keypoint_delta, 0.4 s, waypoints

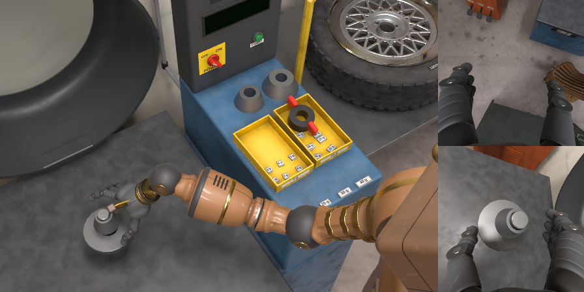R -293 1238 648, -66 75 -2, -50 -42 76, 121, tips 0 -71 146, 23 68 147, 0 68 147, -23 68 147. L -255 880 -344, -27 93 26, 71 1 70, 126, tips 0 76 145, 23 -74 147, 0 -74 147, -23 -74 147. Camera 2057, -1 82 57, 100 1 0

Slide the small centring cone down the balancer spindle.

R538443501504502495496497502t500495499i500506500m500506500r500506500 L500500500t500500500
